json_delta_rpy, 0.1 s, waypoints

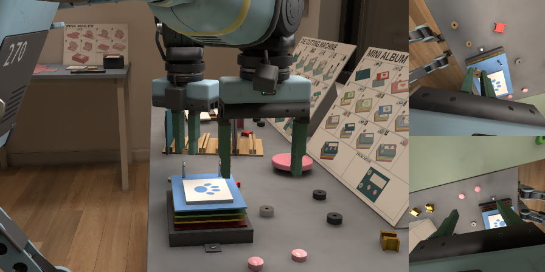R 496 -290 145, 0 -1 -100, -100 -3 0, 87. L 403 -88 113, 1 0 -100, 85 -53 1, 17. Base. Camera 374 -842 348, 8 96 -27, 100 -8 0

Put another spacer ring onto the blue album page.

{"right": {"position": {"x": -0.1, "y": 0.7, "z": 0.1}, "rotation": {"roll": -0.1, "pitch": -0.1, "yaw": 0.0}}, "left": {"position": {"x": -2.3, "y": -3.8, "z": -5.0}, "rotation": {"roll": 0.3, "pitch": 0.2, "yaw": 0.2}, "grip": 0.00}, "base": {"forward": 0.2, "left": 0.5, "turn_left": 0.0}}
